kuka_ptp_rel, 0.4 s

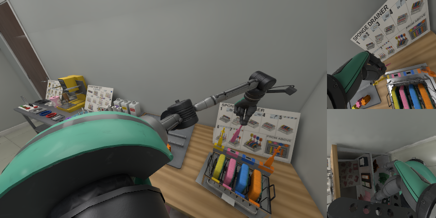R joints -50 -10 30 82 112 -61 -14, 74 -222 701, 55 83 -9, 57 -45 -69, 96, tips 15 -12 123, 21 106 124, 4 106 125, -13 107 122, -28 104 102. L joints 76 33 -50 62 46 -101 55, 610 298 1081, -27 -20 -94, -71 -62 34, 0, tips 16 -47 123, 24 -54 126, 5 -46 123, -10 -43 56, -22 -42 51. Torso joints 337. Base. Head 63 28. Camera 61 81 1421, 38 79 -49, 89 -45 -4

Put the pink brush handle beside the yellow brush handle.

L: PTP_REL {A1 -1.40, A2 1.02, A3 0.53, A4 4.43, A5 0.43, A6 -1.79, A7 2.36}
L: GRIP(0.2)
L: SET_thumb({thumb_x -0.5, thumb_y 3.9, thumb_z 1.5})
L: SET_index({index_x 0.9, index_y -2.1, index_z 0.3})
L: SET_middle({middle_x 1.0, middle_y -2.2, middle_z 0.7})
L: SET_little({little_x -0.4, little_y 0.0, little_z 1.0})
